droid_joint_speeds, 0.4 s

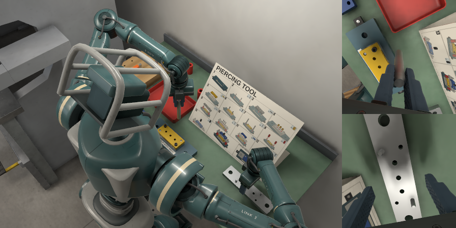R joints 98 81 -116 128 -101 76 -34, 324 -332 57, 0 -1 -100, -99 13 0, 76. L joints 118 25 -109 115 -70 75 -53, 367 58 193, 1 1 -100, 69 -72 0, 15. Torso joints 419. Base. Camera -225 -448 1160, 44 41 -80, 66 -75 -2

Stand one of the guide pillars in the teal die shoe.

[0.00, 0.00, 0.00, 0.00, 0.00, -0.01, 0.00, 0.31, -0.03, -0.61, 0.12, 0.04, 0.00, -0.20, 0.63, 1.00, 0.002, 0.000, 0.000, 0.000]
